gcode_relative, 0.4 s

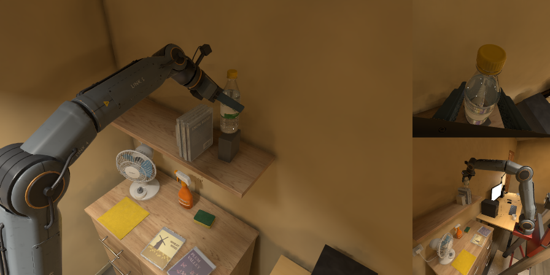R 730 -30 712, 67 -37 -64, -48 -88 0, 61. Camera 67 -434 1164, 62 49 -61, 62 -79 -1

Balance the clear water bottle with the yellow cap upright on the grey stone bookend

G91 G1 X0.7 Y-2.1 Z-9.5 A0.0 B0.0 C0.0 S51.2
